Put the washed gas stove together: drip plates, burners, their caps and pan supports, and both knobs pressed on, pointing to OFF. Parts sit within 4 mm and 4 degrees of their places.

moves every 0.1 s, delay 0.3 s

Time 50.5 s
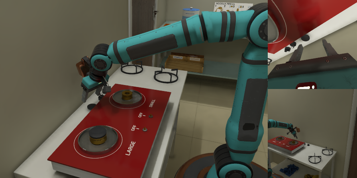C528 R447625463468591527434500425068

R497524518
R498520509500504500500
R500513503500502500500
R500508501
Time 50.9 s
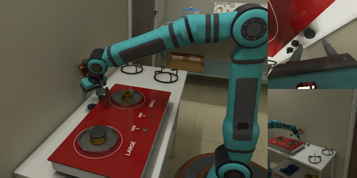C528 R444633475471591531427500432068

R501503500
hold
hold
hold
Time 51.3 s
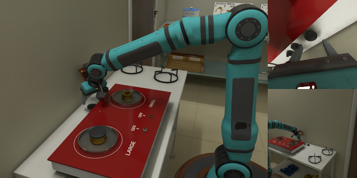C528 R443638477472591532425500434068

hold
hold
R501499499
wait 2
R501505499
R501511499
R501515499
R500515499
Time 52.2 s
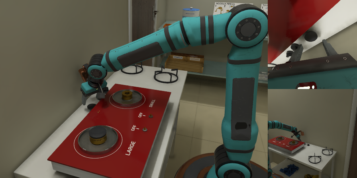C528 R443638477472591532425500434068

R501512499
R501509500
hold
hold
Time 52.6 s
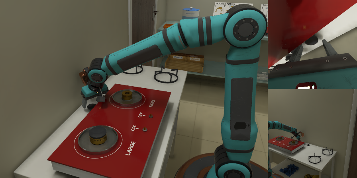C528 R443643477472591532425500434068

hold
R500499499500500500475
hold
hold
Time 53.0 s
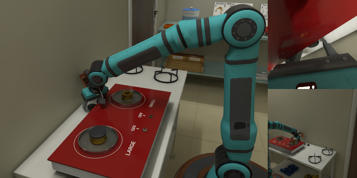C528 R443645477472591532425500434068

hold
R501498500
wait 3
R501492500
R502484499500499500500
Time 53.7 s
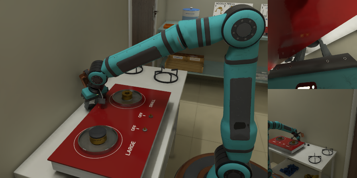C528 R443645477472591532425500434047

R504472499500498500500
R506463498500497500500
R511459497500496500500
R515458497500495500500
R522463495500494500500
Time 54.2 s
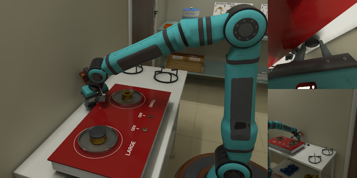C528 R444641477472591531426500433047

R527466495500494500500
R533471493500494500500
R538475493500494500500
R545479491500493500500
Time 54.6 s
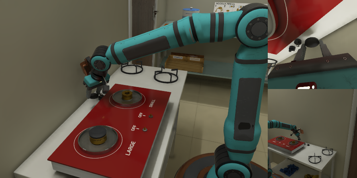C528 R448628476470591530429500429047

R550482490500492500500
R555485488500492500500
R556487489500492500500
R552490489500493500500
